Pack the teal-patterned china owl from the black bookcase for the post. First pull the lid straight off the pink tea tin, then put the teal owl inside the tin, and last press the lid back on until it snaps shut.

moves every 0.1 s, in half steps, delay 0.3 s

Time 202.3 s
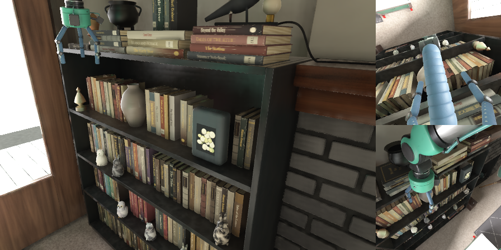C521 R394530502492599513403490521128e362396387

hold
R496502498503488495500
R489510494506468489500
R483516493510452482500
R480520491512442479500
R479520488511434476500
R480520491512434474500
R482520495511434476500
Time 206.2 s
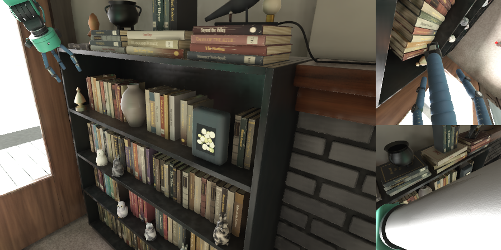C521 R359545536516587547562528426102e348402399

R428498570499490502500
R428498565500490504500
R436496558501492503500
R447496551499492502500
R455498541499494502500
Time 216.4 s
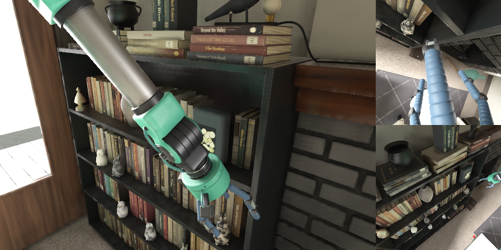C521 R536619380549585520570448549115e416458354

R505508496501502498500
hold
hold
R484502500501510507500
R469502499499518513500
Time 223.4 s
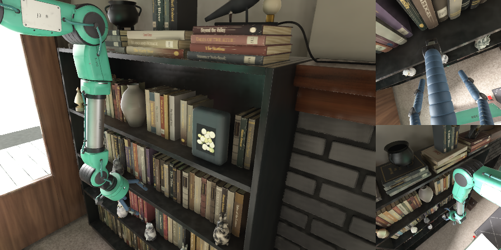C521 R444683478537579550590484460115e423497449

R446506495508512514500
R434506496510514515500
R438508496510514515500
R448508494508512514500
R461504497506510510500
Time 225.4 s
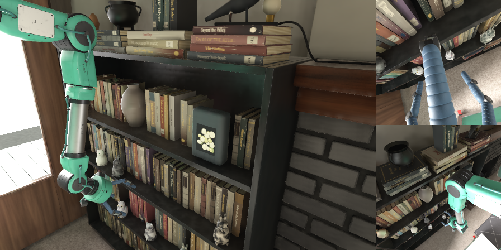C521 R431681477543571556586485452128e411503457

R537460507504486443500
R538460509503484445500
R536460509505484446500
R537462507505486446500
R536464509506486448500
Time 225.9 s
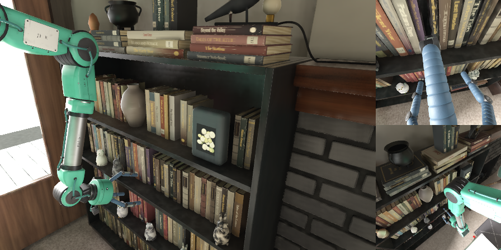C521 R443670480564540566572441465128e410515458

R541470520505488457500
R544478533503490470500
R539488537502494483500
R531494531
R515500518
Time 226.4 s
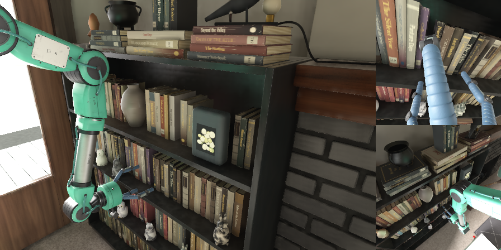C521 R452661483566511574547417470128e419529452

hold
hold
hold
R510500508
R520500518
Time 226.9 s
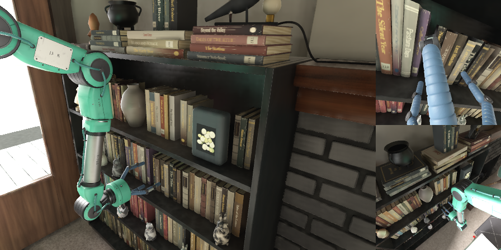C521 R459660489565505576541414471128e423530450

R522500521
R519498520
R515498518
R512498516
R511498513
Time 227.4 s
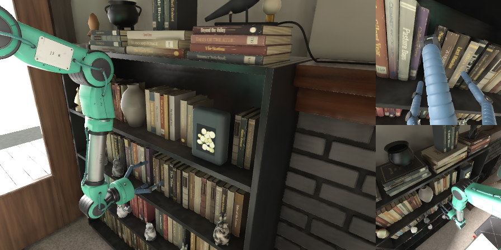C521 R462660492565505576541414470128e424530450

R513500514
R514500517
R514500517
R514498517
R515498515
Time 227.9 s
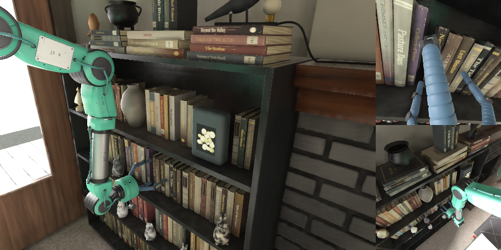C521 R466660497565505576541414470128e424529450

R515498515
R511498513
R508498511
R507500508
hold
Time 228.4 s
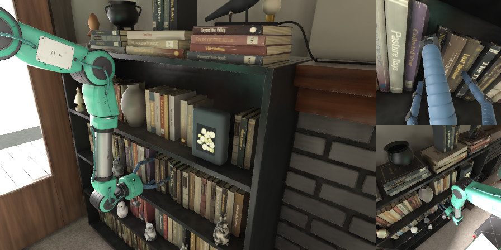C521 R469660500565505576541414470128e425528450

R502500501
hold
hold
R494500494500500500487
R489500487500500500474
R492500486
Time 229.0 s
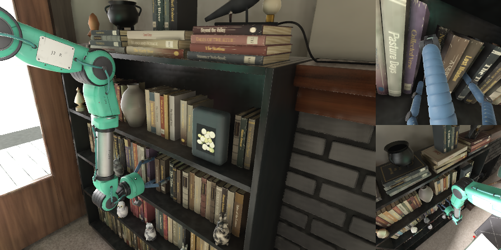C521 R471660502565505576541414470128e425528450

R499498493500500500464
R506498494
R506498494500500500492
R508500493
R507500495500498500490
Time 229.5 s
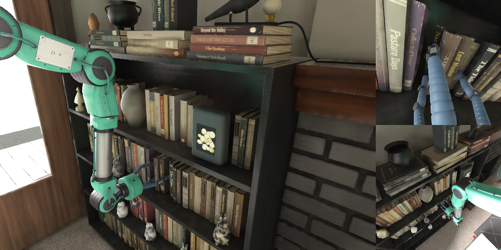C521 R470660500565505575541414471091e425528449

R507500495500498500490
R507500495500500500490
hold
R504500497
hold
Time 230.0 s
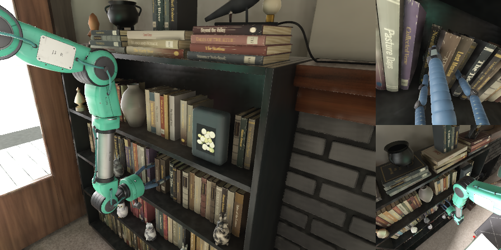C521 R471660498565505576541414471084e428528448

hold
R502496496
R502492496
R505490496
R506490494
R508492493
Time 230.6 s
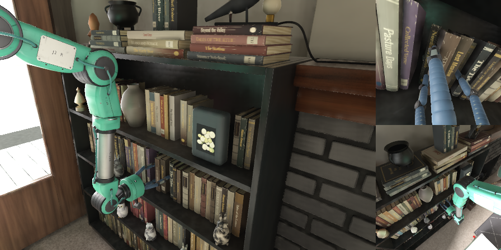C521 R471659498565505576542414471084e428528447

R511492492
R512494491503502495500
R514494492
R515494490
R513494489
